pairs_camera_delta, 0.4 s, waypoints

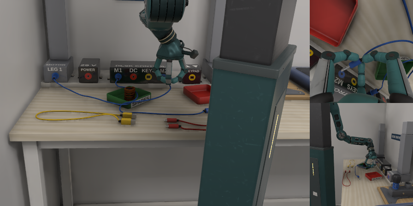R 49 -66 1116, -3 93 36, -91 12 -39, 12, tips 0 -16 136, 10 6 132, -13 8 136. Base. Camera 1189, 4 -92 -38

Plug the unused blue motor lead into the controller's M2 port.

position x=-11 y=+6 z=+20 rotation rx=-1.6 ry=-11.9 rz=-4.0 grip=-11 thumb thumb_x=+0 thumb_y=+7 thumb_z=-3 index index_x=-3 index_y=-2 index_z=-1 middle middle_x=+9 middle_y=-5 middle_z=-5 | base forward=+0 left=+0 turn_left=+0.0
